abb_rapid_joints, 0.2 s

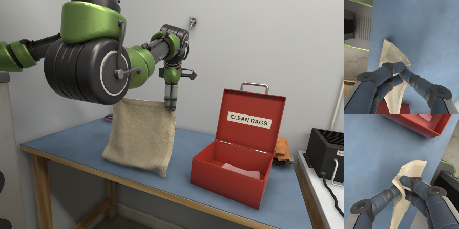R joints -1 -17 128 14 -70 159, 414 -188 237, 5 0 -100, -93 -38 -5, 0, tips 0 -7 145, 12 5 148, -12 4 147. L joints -39 -14 127 -30 -79 -134, 383 46 248, 8 -5 -100, 98 16 8, 0, tips 0 7 145, 12 -4 147, -12 -3 147. Torso joints 798. Base. Camera -257 -481 397, 89 38 -25, 41 -91 7
T_ROB_R: MoveAbsJ [-1.2,-17.3,128.0,14.2,-70.3,158.9], vmax, fine, tool0;
T_ROB_R: g_MoveTo 0.0;
T_ROB_R: Set_thumb [0.0,-7.2,144.6];
T_ROB_R: Set_index [11.5,5.2,148.0];
T_ROB_R: Set_middle [-11.5,3.7,146.5];
T_ROB_L: MoveAbsJ [-39.0,-13.9,126.7,-29.6,-79.2,-134.1], vmax, fine, tool0;
T_ROB_L: g_MoveTo 0.0;
T_ROB_L: Set_thumb [0.0,6.7,145.1];
T_ROB_L: Set_index [11.5,-3.7,146.8];
T_ROB_L: Set_middle [-11.5,-2.9,146.9];
Set_torso [797.8];
Set_base [0.0,0.0,0.0];

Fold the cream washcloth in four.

T_ROB_R: MoveAbsJ [-2.5,-8.5,114.2,13.8,-64.9,158.8], vmax, fine, tool0;
T_ROB_R: Set_thumb [0.0,17.6,130.3];
T_ROB_R: Set_index [11.5,-18.0,135.2];
T_ROB_R: Set_middle [-11.5,-15.9,135.6];
T_ROB_L: MoveAbsJ [-30.6,-7.9,114.9,-25.6,-70.1,-138.5], vmax, fine, tool0;
T_ROB_L: g_MoveTo 0.5;
T_ROB_L: Set_thumb [0.0,-18.5,129.8];
T_ROB_L: Set_index [11.5,16.3,135.9];
T_ROB_L: Set_middle [-11.5,18.1,135.2];
Set_base [0.0,0.1,0.0];
